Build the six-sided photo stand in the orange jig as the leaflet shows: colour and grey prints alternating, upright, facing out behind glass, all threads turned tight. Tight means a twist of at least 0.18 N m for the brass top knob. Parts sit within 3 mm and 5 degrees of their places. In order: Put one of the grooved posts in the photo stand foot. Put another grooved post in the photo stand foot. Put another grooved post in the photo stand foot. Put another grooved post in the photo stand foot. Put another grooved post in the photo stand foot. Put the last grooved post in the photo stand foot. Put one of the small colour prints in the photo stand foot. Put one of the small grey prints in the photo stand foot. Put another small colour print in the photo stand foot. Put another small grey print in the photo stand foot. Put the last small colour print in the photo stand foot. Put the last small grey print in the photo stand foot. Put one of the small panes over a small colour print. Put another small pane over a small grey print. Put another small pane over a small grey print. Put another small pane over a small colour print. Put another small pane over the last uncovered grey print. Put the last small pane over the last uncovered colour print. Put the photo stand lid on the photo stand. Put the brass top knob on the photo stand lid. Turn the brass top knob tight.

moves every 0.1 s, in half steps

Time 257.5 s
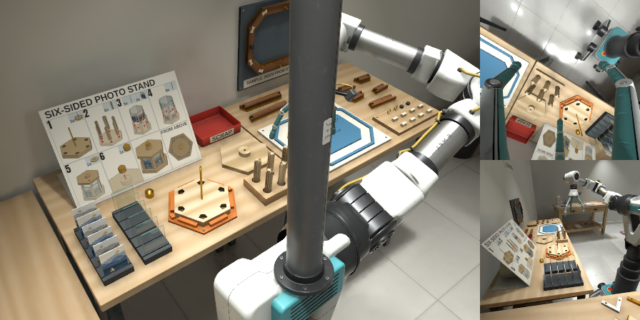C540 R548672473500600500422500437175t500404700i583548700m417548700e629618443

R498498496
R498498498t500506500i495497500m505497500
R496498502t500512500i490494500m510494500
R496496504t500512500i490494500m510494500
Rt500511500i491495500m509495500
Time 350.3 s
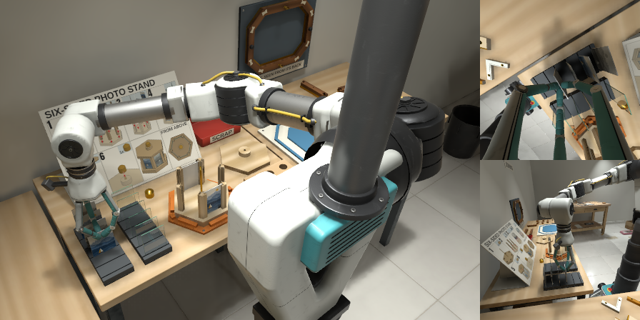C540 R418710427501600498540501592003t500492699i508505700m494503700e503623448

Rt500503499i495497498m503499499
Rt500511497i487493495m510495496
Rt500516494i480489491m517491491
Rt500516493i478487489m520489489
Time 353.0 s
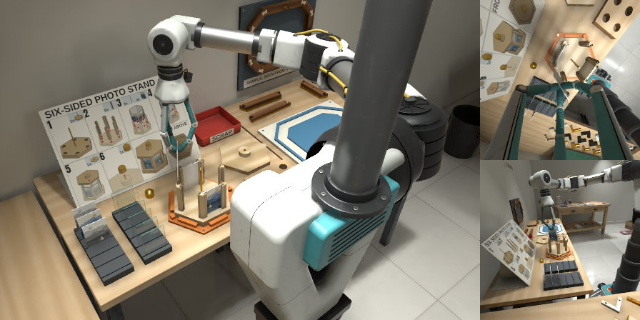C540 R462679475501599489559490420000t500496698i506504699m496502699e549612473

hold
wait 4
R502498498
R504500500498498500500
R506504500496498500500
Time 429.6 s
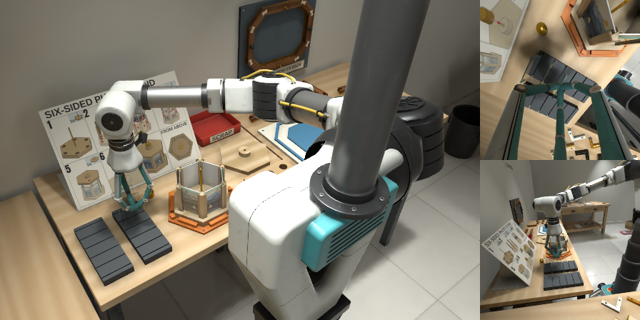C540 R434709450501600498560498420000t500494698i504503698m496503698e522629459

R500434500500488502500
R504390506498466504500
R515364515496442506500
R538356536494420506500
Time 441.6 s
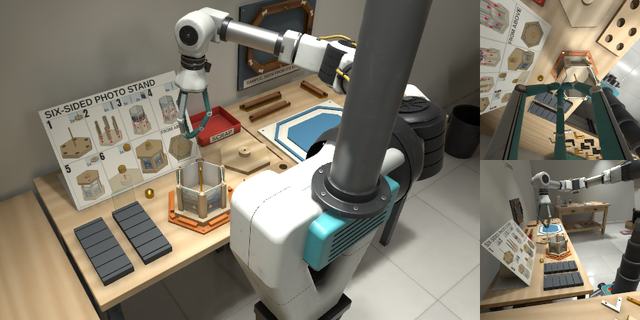C540 R469678490491599493559500419000t500494699i504503699m496503699e561615473

R508502490
R508504490
R504504492500500502500
R500506494
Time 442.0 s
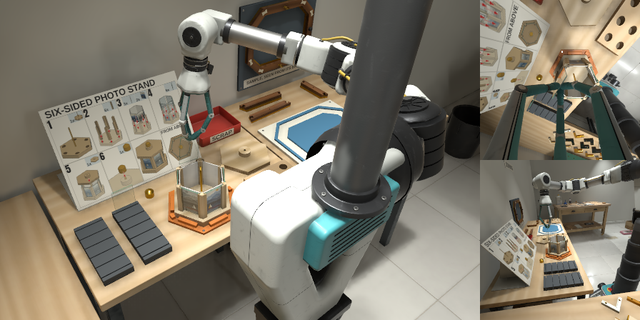C540 R470679489490599492559499419000t500494699i504503699m496503699e563616473

R500506498
R502506500
R506506502
R506506502
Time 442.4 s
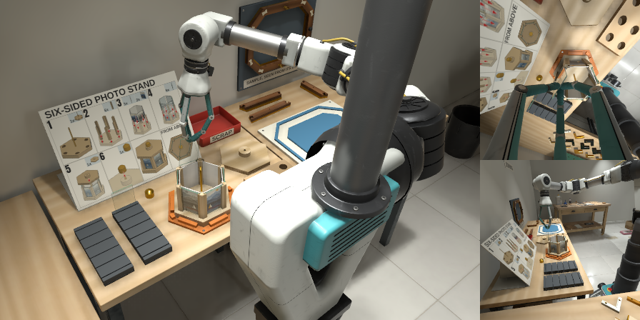C540 R470681489490599492559500419000t500494699i504503699m496503699e563617473

R504508500
R502510498
R500510496
R500506496
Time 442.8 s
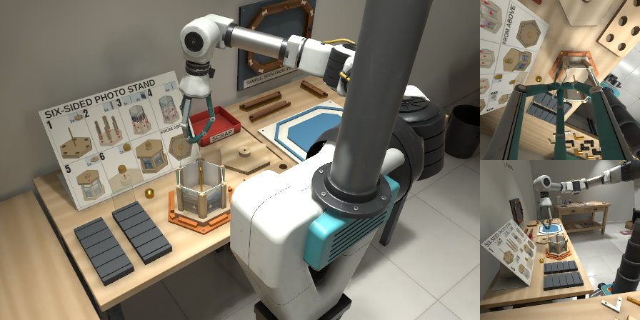C540 R471682489490599492559500419000t500494699i504503699m496503699e564618473

hold
hold
hold
R492508494502500494500
R486520491505500488500
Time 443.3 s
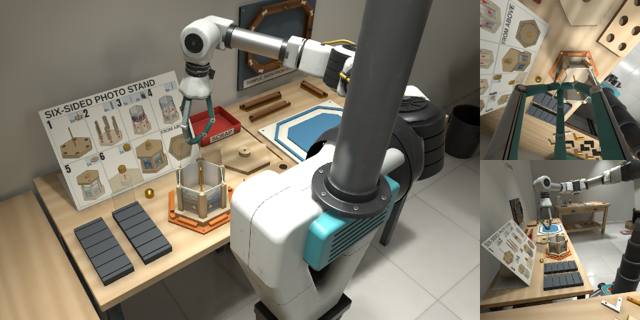C540 R470683489490599492559500419000t500494699i504503699m496503699e564618473

R481534487509500484500
R481546487509500486500
R489560488508500490500
R496568492
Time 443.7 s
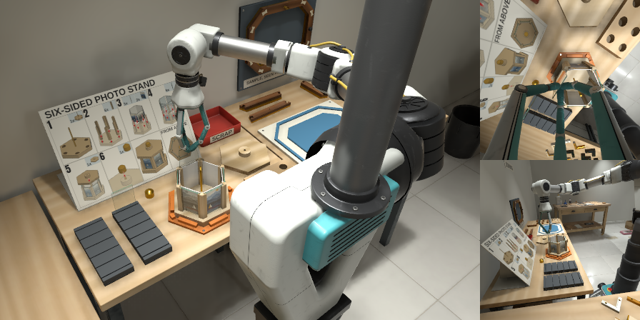C540 R468690488498600496559498419000t500494699i504503699m496503699e557619472

R500568494
R500556496
R500534498
hold
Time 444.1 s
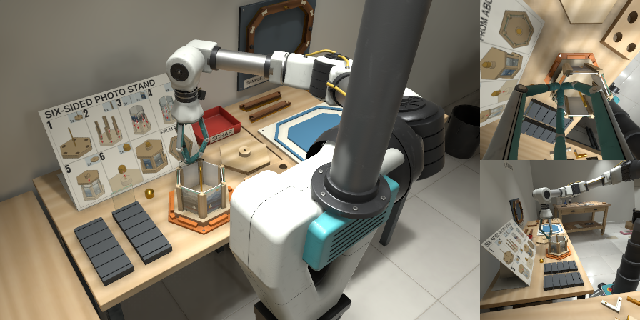C540 R468700488499600497559498419000t500494699i504503699m496503699e556623471

R500504498
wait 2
Rt500513495i486491493m516490492
Rt500504499i495497498m506496498
R500496496t500499500i501500500m499500500
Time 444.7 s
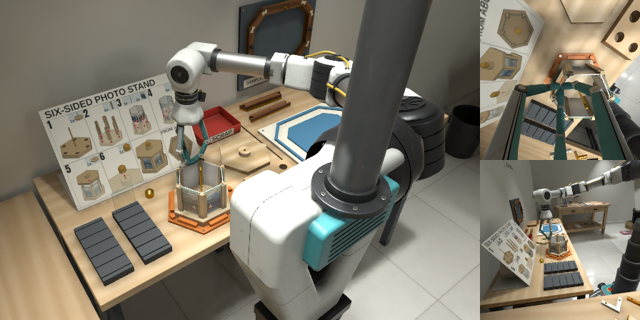C540 R468701488499600497559498419000t500493699i505504699m496504699e556623471

Rt500499500i501500500m499500500
Rt500499500i501501500m498501500
Rt500499500i502501500m498501500
Rt500495500i504502500m495503500
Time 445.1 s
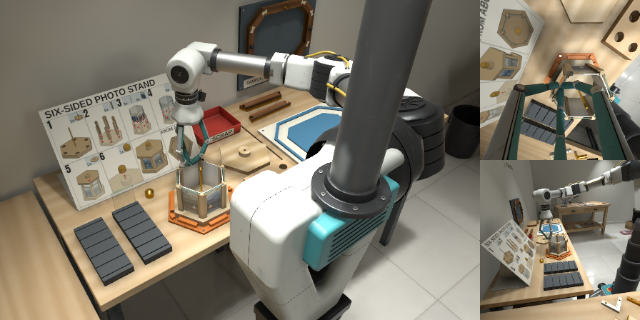C540 R468701488499600497559498419004t500491699i506505699m494505700e556623471

Rt500495500i505502500m494502500
Rt500497500
Rm498500500
hold
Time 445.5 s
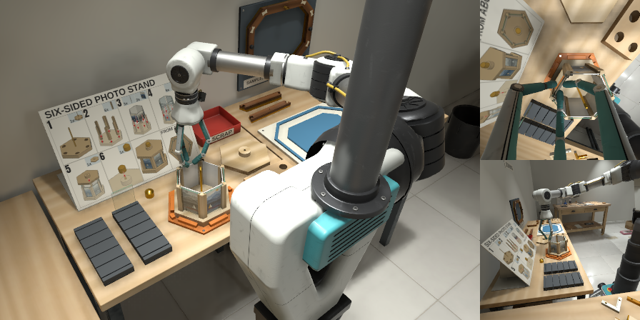C540 R468701488499600497559498419014t500486699i511507699m488507700e556623471

R500496498
hold
R500494498
R500492498
R500482498
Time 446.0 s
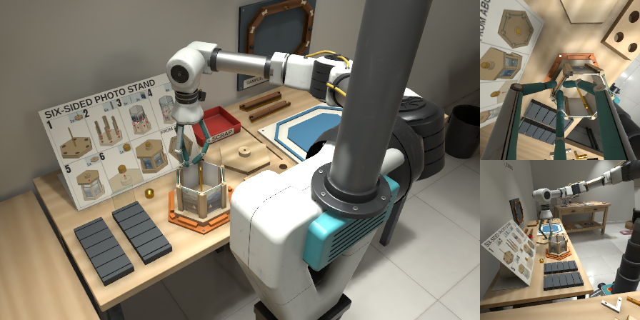C540 R468700488499600497559498419014t500486699i511507699m488507700e556623471

R496470496
R479456487
R457452474
R416466454500500498500
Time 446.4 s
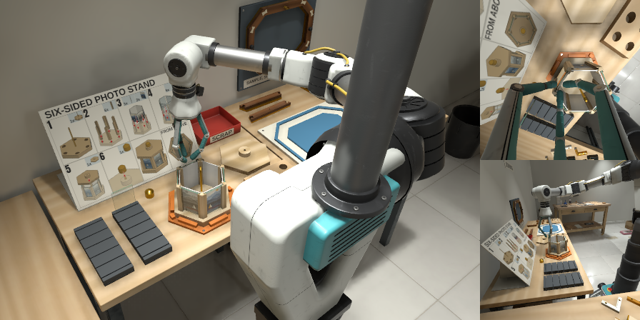C540 R466695487499600497559499419014t500486699i511507699m488507700e554621471

R377488434
R350510419502500496500
R340522413
R348526417
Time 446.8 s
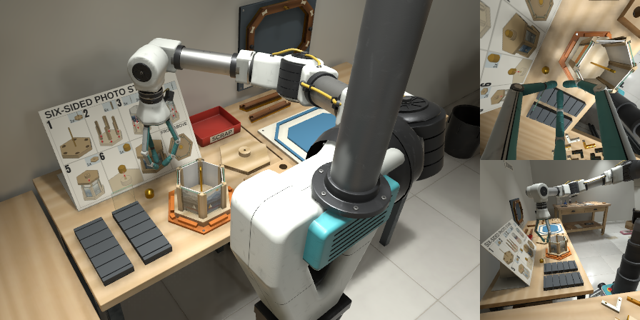C540 R445695476501600497559497419014t500486699i511507699m488507700e533621467

R364526426502500498500
R395530443
R426530457
R459524474
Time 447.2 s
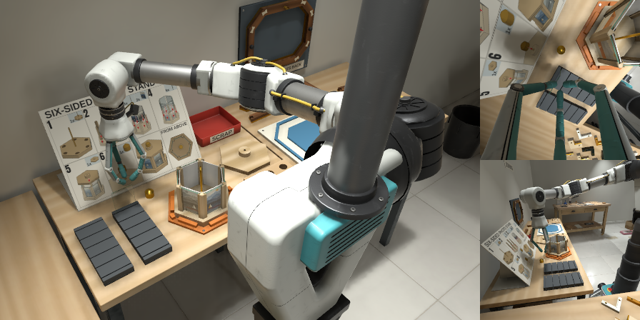C540 R426700467502600498559497419014t500486699i511507699m488507700e513622457

hold
hold
hold
hold
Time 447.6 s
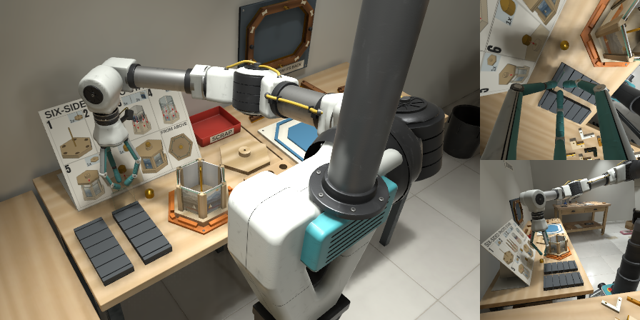C540 R424702465502600498559497419014t500486699i511507699m488507700e511622455

hold
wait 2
R500512496
R500528496
R500540496500498500500
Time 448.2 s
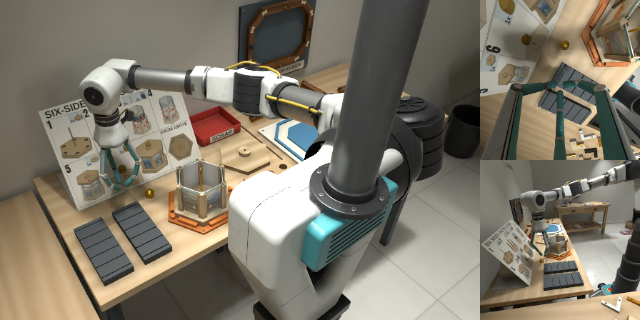C540 R424703465502600498559497419014t500486699i511507699m488507700e511623455

R500538496t500503500i498498500m503498500
R500528496t500505500i496497500m505497500
Rt500505500m505497500
Rt500505500i496498500m505497500
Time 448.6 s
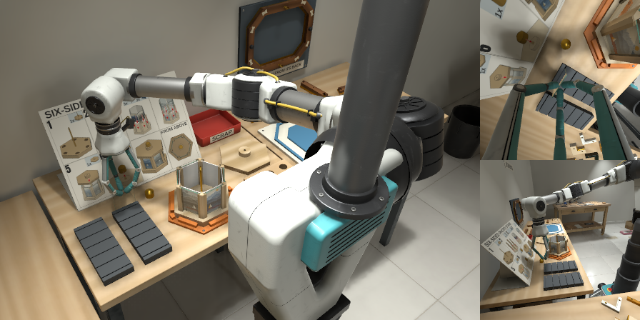C540 R424709465502600498560497420006t500491700i508505699m492504700e511626454

Rt500501500i496498500m505497500
Ri496497500m500499500
Rt500499500i495497500
Rt500508497i493496497m509495496
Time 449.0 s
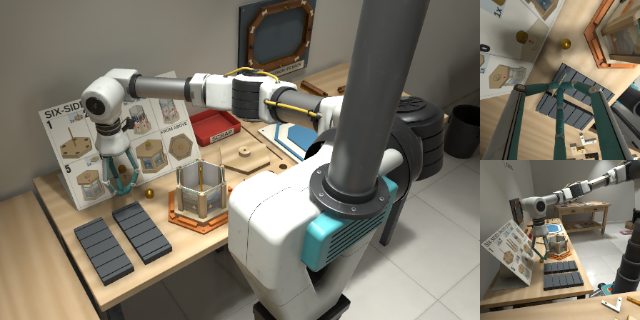C540 R424709465502600498560497420003t500490700i505503700m493504700e511626454

Rt500514495i486492492m518490492
Rt500519493i481488489m523487489
Rt500517493
hold
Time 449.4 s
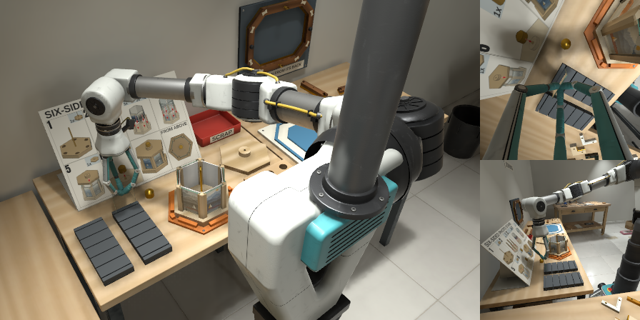C540 R424709465502600498560497420000t500494699i504503699m496503700e511626454

hold
R500466498500504502500
R500432500500508502500
R504386502500522502500
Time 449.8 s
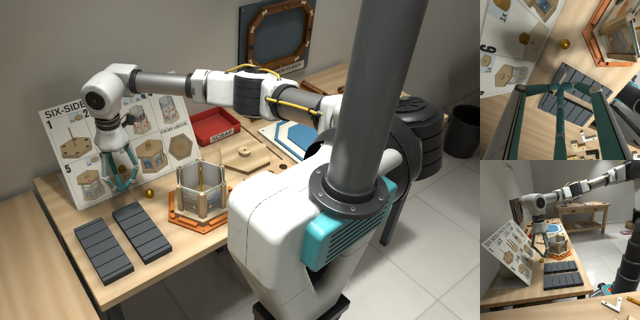C540 R424704465501600498558498418000t500494699i504503699m496503700e511624455

R514360505500538504500
R543352516498552504500
R577364530498560506500
R616398545498564506500
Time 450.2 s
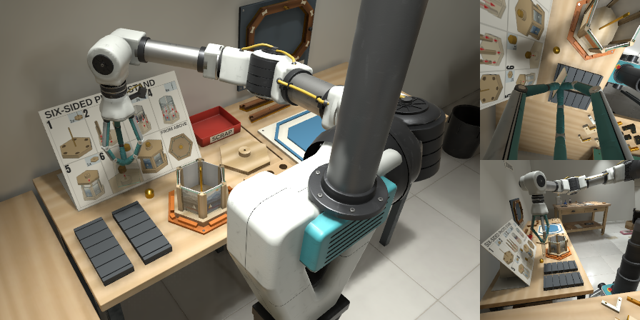C540 R430682468497600498534499406000t500494699i504503699m496503700e519616462

R645434553498566506500
R661466559498568506500e671514552
R667484558498570506500
R667490558500568506500
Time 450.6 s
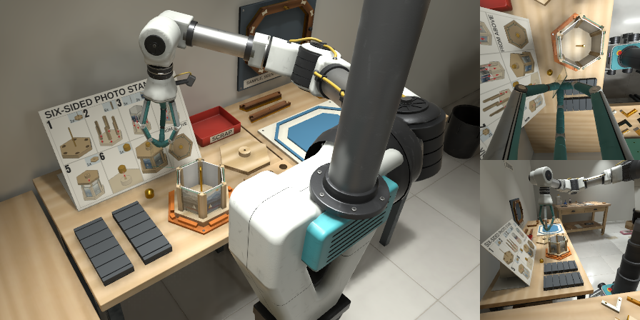C540 R455676478492600499497499400000t500494699i504503699m496503700e545616471

R665494557500564506500
R651496553502556504500
R632500546502546504500
R600508533500534502500
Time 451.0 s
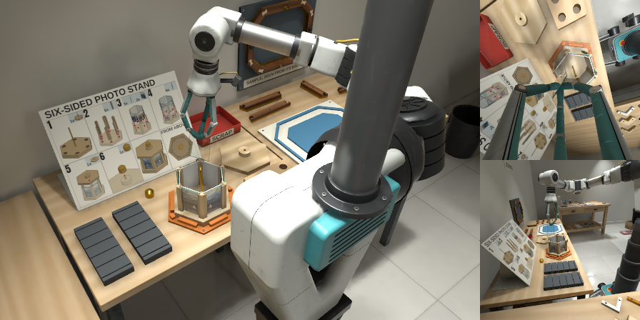C540 R479676487489599503467500406000t500494699i504503699m496503700e571617473

R571516523500522500500
R541514512
R518508505
hold
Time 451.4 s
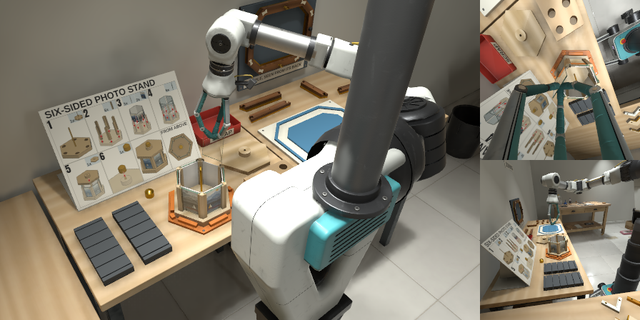C540 R486678490489599504460499408000t500494699i504503699m496503700e580617472

hold
hold
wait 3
R500498494502502502500
R498500490502502504500
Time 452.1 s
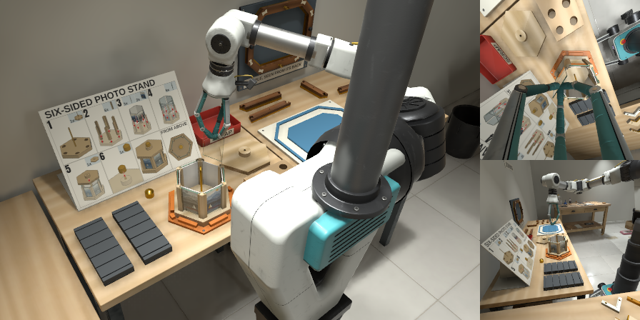C540 R486679490489599504460499408000t500494699i504503699m496503700e580617471

R497502486502502506500
R497502488
R498504492
R498506494
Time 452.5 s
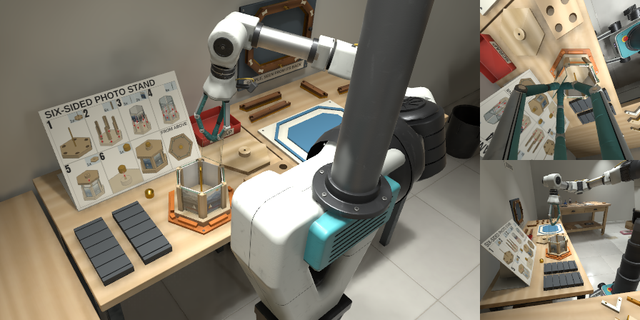C540 R485679488487599505460499409000t500494699i504503699m496503700e582618471

R500508496
R504508494
R508506494
R508506494
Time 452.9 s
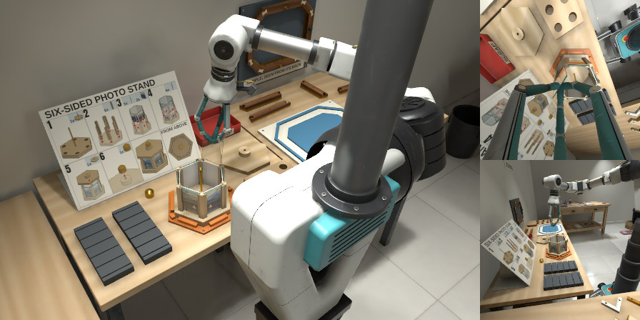C540 R485681488487599505460499409000t500494699i504503699m496503700e582619471

R504508496
R502510496
R500510496
hold
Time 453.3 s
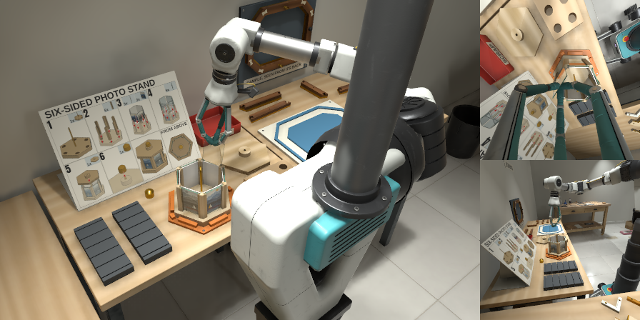C540 R486682488487599505460499409000t500494699i504503699m496503700e583619471

hold
hold
R500498498
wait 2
R492508502496500494500
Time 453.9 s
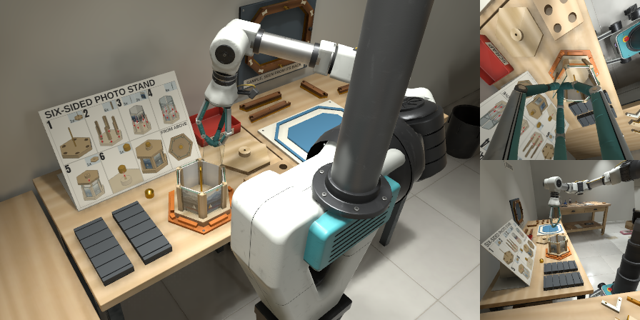C540 R486683488487599505460499409000t500494699i504503699m496503700e583619470

R486518507492500490500
R480534509491500486500
R482546507491500484500
R488560503
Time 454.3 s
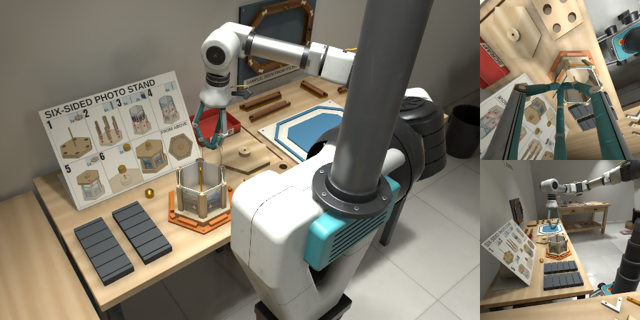C540 R484688489493600500459497409000t500494699i504503699m496503700e576621471

R494568498
R498566498
R500556498
R500534496
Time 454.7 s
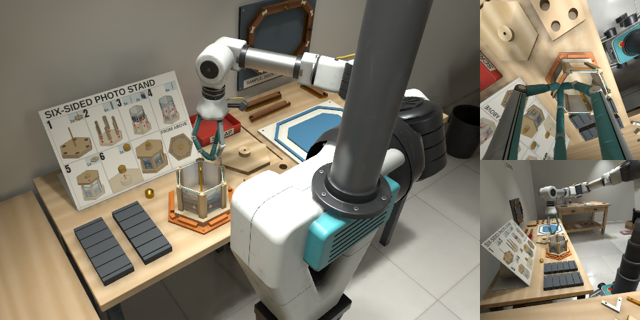C540 R484698489496600499459497409000t500494699i504503699m496503700e574625470

R500518496
hold
hold
hold
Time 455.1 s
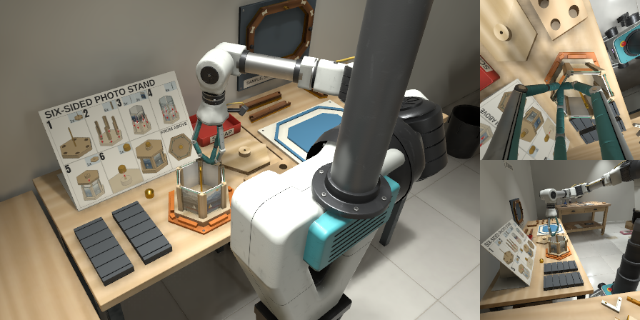C540 R484701489496600499459497409000t500494699i504503699m496503699e574626470

Rt500512495i486491493m516490492
R500496498t500504499i495497498m505497498
Rt500499500i501500500m499500500
Rt500499500i501501500m499501500
Rt500499500i501501500m499501500
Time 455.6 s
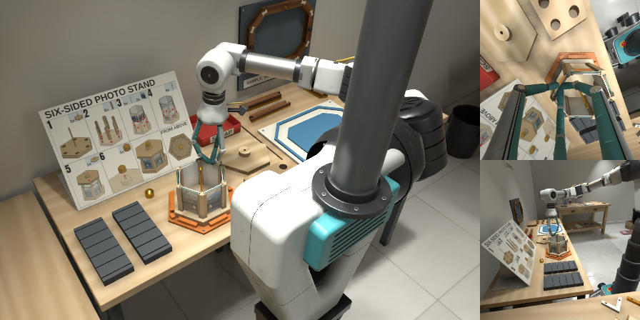C540 R484701489496600499459497409002t500491699i506504699m495504700e574626470

Rt500498500i502501500m498501500
Rt500495500i505502500m495502500
Rt500495500m495502500
Rt500498500i504501500
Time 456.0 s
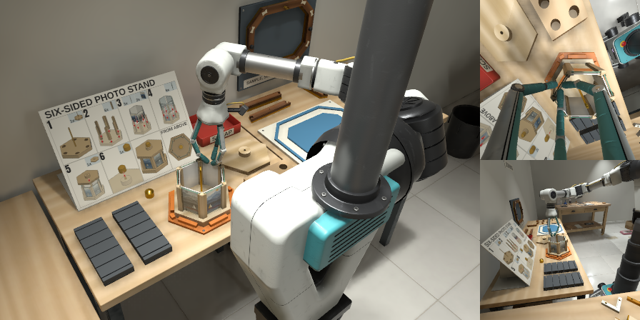C540 R484701489496600499459497409010t500488699i509506699m491506700e574626470

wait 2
R500496496
hold
R500494496
R500492498
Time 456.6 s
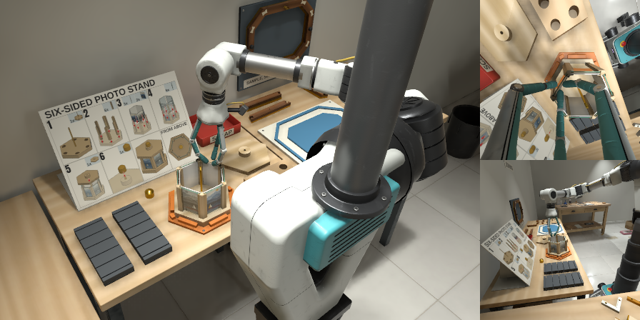C540 R484701489496600499459497409014t500487699i511507699m489507700e574626470

R500482498
R500470500t500497500i502502500m497501499
R506460510t500491500i507504500m492504499
R517462527t500486500i512507500m488506500
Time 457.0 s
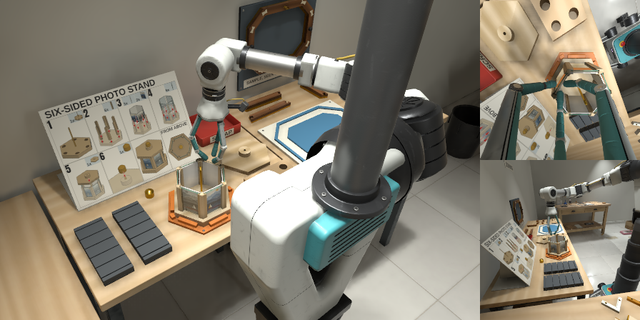C540 R484697490495600499459498409020t500483699i514508699m486508699e574625470

R537486560500500498500t500486500i513507500m487507500
R556514590t500491500i509505500
R569540613502500496500
R574556623
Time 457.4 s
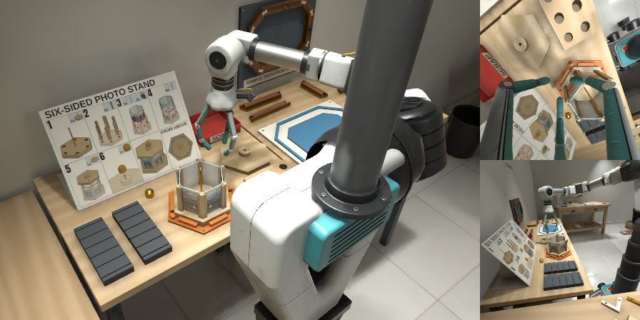C540 R491698502497600499459498409049t500469699i527515700m473515699e577623471

R576562625502498496500
R574564623502500496500
R567560609502500496500
R558554593
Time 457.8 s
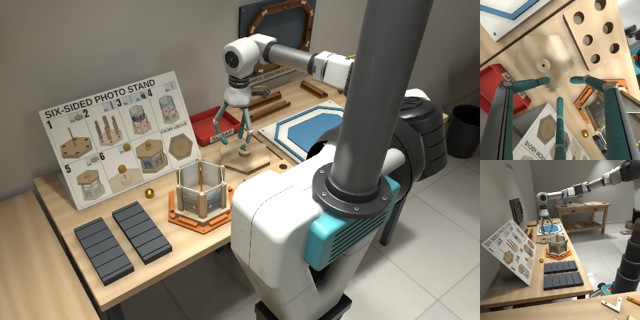C540 R502707520498600499460498409050t500469699i527516700m473515699e576625470

R543548568504500498500
R530540547
R515528523
hold
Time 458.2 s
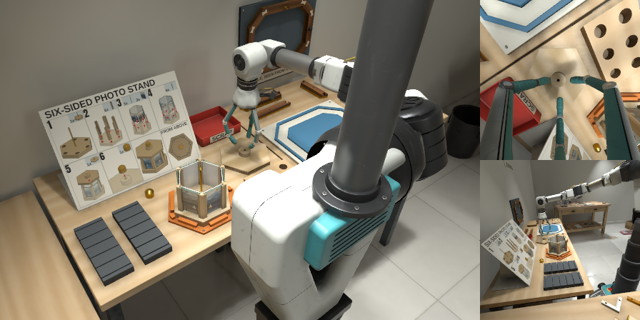C540 R509715531500600499460499409050t500469699i527516700m473515699e573626470

hold
R502498498
hold
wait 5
R498518496
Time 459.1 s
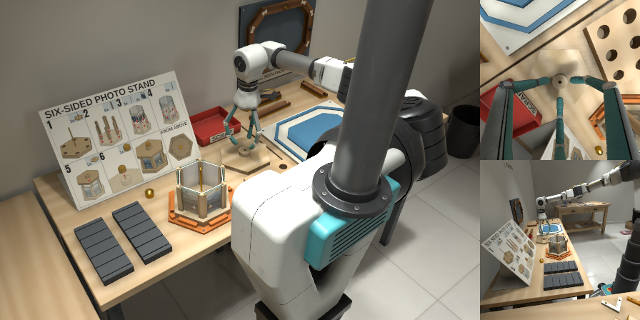C540 R509716532500600500460500409050t500469699i527516700m473515699e573627470

R498538498
R498552498
R498552498
R498534496
